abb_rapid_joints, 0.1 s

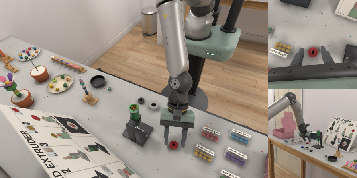R joints 14 52 33 99 -86 14 -120, 684 141 33, 51 21 -83, 38 -93 0, 48. Torso joints 505. Camera 946 191 611, -53 -41 -74, -52 85 -9
MoveAbsJ [14.1,51.7,33.4,98.8,-85.5,13.8,-120.2], vmax, fine, tool0;
g_MoveTo 48.0;
Set_torso [505.2];

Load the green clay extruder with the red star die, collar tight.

MoveAbsJ [13.8,52.9,32.9,98.7,-90.3,13.6,-115.8], vmax, fine, tool0;
Set_torso [506.1];
